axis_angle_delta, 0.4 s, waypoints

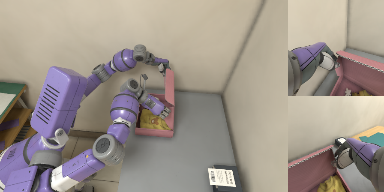R 622 155 235, 53 32 -78, 56 -83 4, 13, tips 18 35 124, 19 68 127, 4 57 123, -13 60 121. L 660 397 238, 35 -31 -88, -77 -64 -8, 0, tips 18 -43 124, 18 -60 127, 4 -50 123, -12 -48 121. Base. Camera 480 -444 1002, 4 67 -74, 100 -5 1

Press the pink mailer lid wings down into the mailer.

right position: -1.0 0.5 -0.4; rotation: 0.16 -0.65 0.75 3.8; gripper: 0.0; thumb: -0.1 0.3 -0.1; index: 0.1 -1.5 -0.4; middle: 0.0 0.0 0.0; ring: 0.0 0.0 0.0
left position: -0.9 -0.2 -0.5; rotation: -0.42 -0.86 -0.28 2.4; thumb: -1.0 -1.8 -0.8; index: 0.1 2.5 -1.1; middle: 0.1 0.3 -0.2; ring: 0.0 -0.1 0.0
